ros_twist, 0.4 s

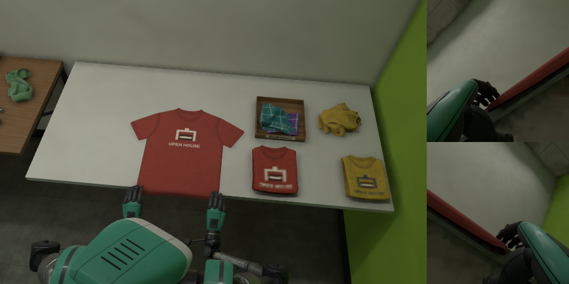R 521 -157 771, 92 -1 -39, 39 -1 92, 69, tips 15 6 124, 21 90 125, 4 90 125, -13 88 121, -27 87 110. L 515 165 771, 92 1 -39, -39 0 -92, 69, tips 15 -6 125, 21 -90 125, 4 -90 125, -12 -88 122, -28 -90 109. Base. Camera -196 -190 2262, 57 4 -82, 10 -100 2

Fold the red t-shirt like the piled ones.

right_twist: {linear: {x: 0.003, y: 0.000, z: 0.015}, angular: {x: -0.01, y: -0.07, z: 0.00}}
right_gripper: {position: 0.063}
right_thumb: {thumb_x: 0.000, thumb_y: 0.010, thumb_z: 0.000}
right_index: {index_x: 0.000, index_y: 0.008, index_z: 0.000}
right_middle: {middle_x: 0.000, middle_y: 0.005, middle_z: 0.000}
right_ring: {ring_x: 0.002, ring_y: 0.003, ring_z: 0.000}
right_little: {little_x: 0.000, little_y: -0.003, little_z: 0.000}
left_twist: {linear: {x: 0.003, y: 0.002, z: 0.014}, angular: {x: -0.01, y: -0.07, z: 0.00}}
left_gripper: {position: 0.062}
left_thumb: {thumb_x: 0.000, thumb_y: -0.011, thumb_z: 0.000}
left_index: {index_x: -0.001, index_y: -0.004, index_z: 0.000}
left_middle: {middle_x: 0.000, middle_y: -0.007, middle_z: 0.000}
left_ring: {ring_x: 0.000, ring_y: 0.014, ring_z: 0.000}
left_little: {little_x: 0.001, little_y: 0.014, little_z: 0.001}
cmd_vel: {linear: {x: 0.000, y: 0.000}, angular: {z: 0.000}}
